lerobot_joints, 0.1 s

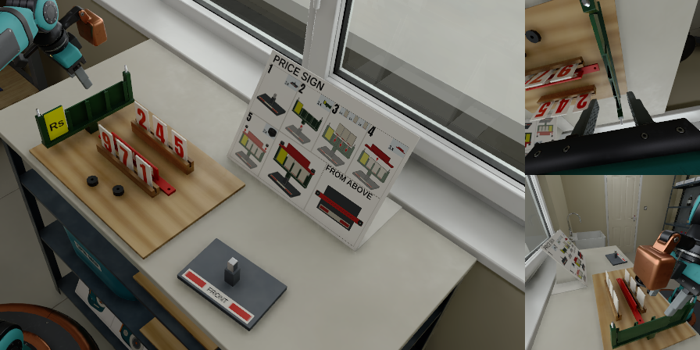R joints -25 -12 104 -10 71 29, 559 194 1050, 33 -2 -94, 4 100 0, 50. Camera -50 -855 1954, 54 42 -73, 66 -75 6
{"j1.pos": -25.1, "j2.pos": -12.3, "j3.pos": 103.8, "j4.pos": -9.5, "j5.pos": 71.5, "j6.pos": 29.2, "grip.pos": 46}

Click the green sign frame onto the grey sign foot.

{"j1.pos": -25.8, "j2.pos": -13.7, "j3.pos": 109.3, "j4.pos": -11.8, "j5.pos": 64.0, "j6.pos": 31.6, "grip.pos": 46}
